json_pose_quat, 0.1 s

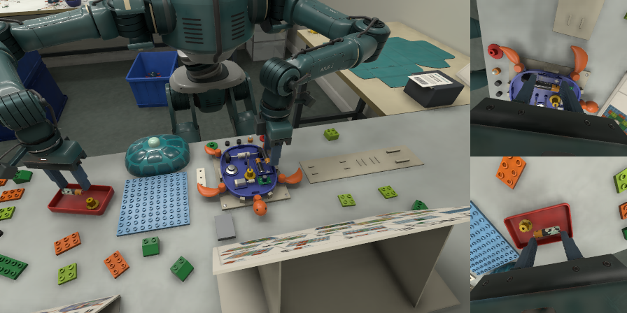R 396 -426 848, 1 0 -100, -37 -93 -1, 48. L 453 55 866, 0 1 -100, 99 -11 0, 48. Base. Camera 874 -155 1316, -68 19 -71, 28 96 -2
{"right": {"position": [0.396, -0.426, 0.848], "rotation": [0.002, -0.982, 0.187, -0.006], "gripper": 0.048}, "left": {"position": [0.453, 0.055, 0.866], "rotation": [0.004, -0.744, -0.669, -0.002], "gripper": 0.048}, "base": [0.000, 0.000, 0.000]}

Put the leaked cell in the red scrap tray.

{"right": {"position": [0.396, -0.425, 0.833], "gripper": 0.038}, "left": {"gripper": 0.038}}
